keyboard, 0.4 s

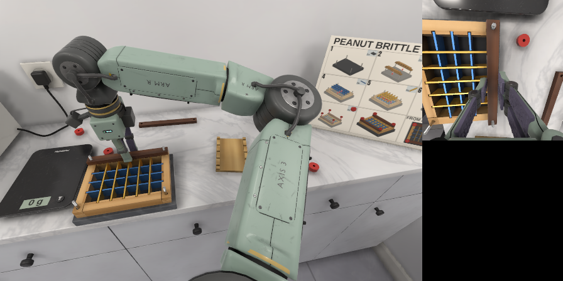R -222 377 363, -2 100 10, -19 -10 98, 20. Base. Head 9 43. Camera 449, 0 68 73, 100 0 0

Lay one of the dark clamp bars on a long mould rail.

> f2 z14
